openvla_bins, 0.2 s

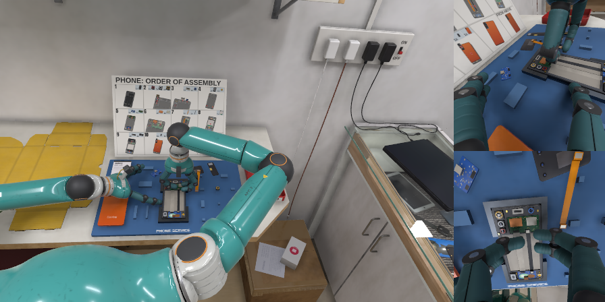R -162 128 1078, -10 75 66, 99 3 12, 12, tips 0 -15 130, 12 14 130, -12 14 131. L -265 114 1068, 61 5 79, 54 71 -46, 126, tips 0 75 145, 12 -74 147, -12 -74 147. Base. Camera 849, 11 -75 -65

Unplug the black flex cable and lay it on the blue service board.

127 134 132 128 127 127 25 128 128 128 128 128 128 128 128 128 128 128 128 128 128 128 255 128 128 128 128 128 128 128 128 128 128 128 128
